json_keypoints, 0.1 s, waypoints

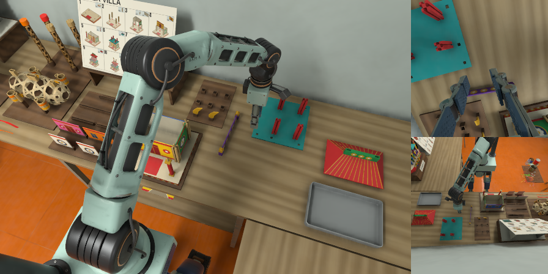R 575 -218 953, -1 -6 -100, -100 1 1, 42. Base. Camera -15 -245 1745, 50 19 -85, 31 -95 -3
{"arm": {"points": [576.1, -211.4, 1073.2, 605.5, -218.5, 953.0, 543.5, -218.0, 953.8]}, "base": [0.0, 0.0, 0.000]}

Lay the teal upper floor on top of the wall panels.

{"arm": {"points": [598.7, -228.7, 1067.1, 629.7, -243.1, 947.9, 567.7, -242.8, 947.9]}, "base": [-0.4, 0.1, 0.000]}
